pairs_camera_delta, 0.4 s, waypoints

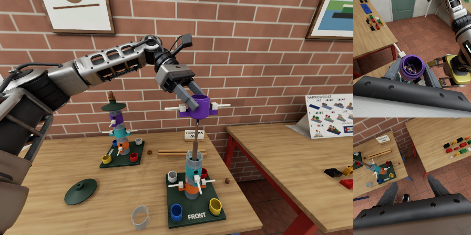R 365 22 98, 3 50 87, 100 2 -5, 79. L 60 -42 316, 64 75 -16, -58 35 -73, 55. Base. Camera 499, 0 -90 -43

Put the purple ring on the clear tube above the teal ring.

R: position x=+0 y=+0 z=+0 | L: position x=+0 y=+69 z=+33 rotation rx=+0.3 ry=+0.1 rz=+0.4 grip=-10 | base forward=+0 left=+0 turn_left=+0.0
